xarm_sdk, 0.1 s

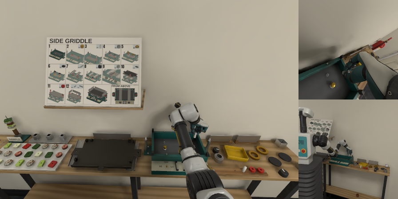R 597 -420 133, 0 1 -100, 29 -96 -1, 4, tips 15 36 124, 23 52 125, 6 59 125, -10 43 58, -22 41 53. Base. Head -13 28. Camera 89 -24 680, 85 -20 -49, -23 -97 0
arm.set_servo_cartesian([597.3, -419.6, 132.6, -179.4, -0.2, 16.9])
arm.set_gripper_position(36)
arm.move_thumb(14.9, 36.4, 124.5)
arm.move_index(22.8, 52.3, 124.9)
arm.move_middle(6.1, 58.6, 125.3)
arm.move_ring(-9.7, 42.6, 57.7)
arm.move_little(-21.9, 40.8, 52.8)
base.move(0.0, 0.0, 0.0)
head.move(-13.1, 28.2)

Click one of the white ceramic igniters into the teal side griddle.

arm.set_servo_cartesian([625.8, -396.5, 99.5, -179.4, -0.3, 15.3])
arm.set_gripper_position(0)
arm.move_thumb(14.3, 41.8, 123.0)
arm.move_index(22.6, 51.8, 124.7)
arm.move_middle(5.9, 54.2, 123.3)
arm.move_ring(-9.7, 42.7, 57.5)
arm.move_little(-21.6, 40.7, 53.0)
